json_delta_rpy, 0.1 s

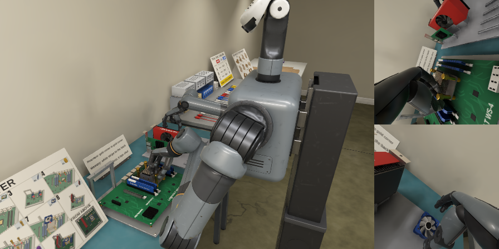R 584 -441 55, 0 1 -100, 100 -5 0, 76, tips 17 0 123, 28 93 125, 6 93 125, -13 41 67. L 426 7 80, 22 38 -90, -88 47 -2, 18, tips 17 -30 124, 25 -64 125, 6 -64 124, -13 -40 67. Base. Camera -33 741 702, 37 -83 -43, -91 -41 0

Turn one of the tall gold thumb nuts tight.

{"left": {"position": {"x": -0.1, "y": -0.3, "z": -0.5}, "grip": 0.18, "thumb": {"thumb_x": -0.2, "thumb_y": -2.1, "thumb_z": 0.0}, "index": {"index_x": 0.2, "index_y": 2.2, "index_z": 0.0}, "middle": {"middle_x": 0.0, "middle_y": 1.0, "middle_z": -0.6}}}
